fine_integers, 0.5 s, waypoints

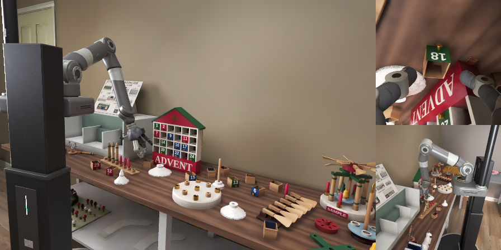R 462 -202 84, 15 -37 -92, 98 20 8, 61, tips 0 -43 176, 30 124 157, 0 41 178, -30 125 157. Base. Camera -847 -867 517, 95 28 -16, 29 -96 5
46213,-20155,8432,17734,21272,-2653,6062,0,-4300,17602,3034,12443,15712,0,4091,17786,-3034,12500,15655,0,0,0

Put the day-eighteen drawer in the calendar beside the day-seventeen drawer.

46862,-21456,3960,17717,21205,-2609,3425,0,-3323,17426,3034,12117,15960,0,2924,17592,-3034,12072,16029,-2,0,2
